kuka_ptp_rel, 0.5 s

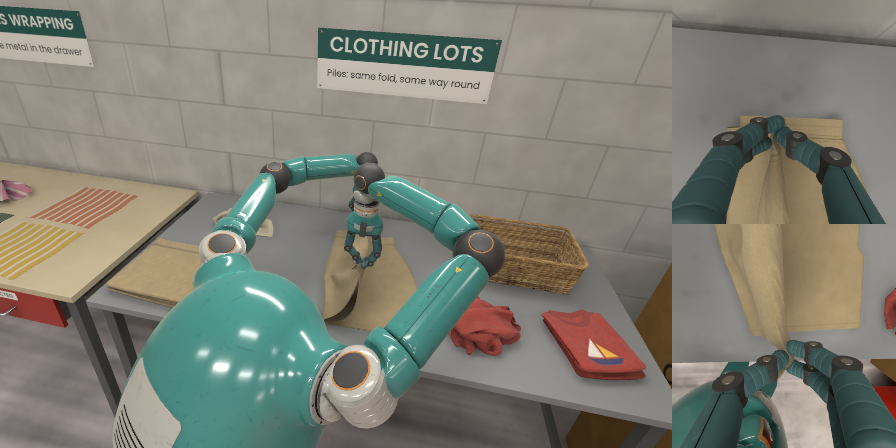R joints 141 38 -71 98 -64 97 -32, 387 55 216, 0 0 -100, 60 -80 0, 0, tips 0 -4 145, 12 10 146, -12 9 146. L joints 124 65 -87 65 -94 82 -25, 705 340 124, 28 20 -94, 60 -80 1, 0, tips 0 -1 144, 12 -8 148, -12 -20 145. Torso joints 355. Base. Camera -234 -496 828, 59 62 -52, 74 -67 4

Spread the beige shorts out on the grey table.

R: PTP_REL {A1 -7.77, A2 7.56, A3 -2.14, A4 5.22, A5 -5.90, A6 -2.48, A7 -5.54}
L: PTP_REL {A1 -1.97, A2 -5.66, A3 -0.60, A4 -4.40, A5 -1.98, A6 -2.91, A7 1.62}
L: GRIP(0.3)
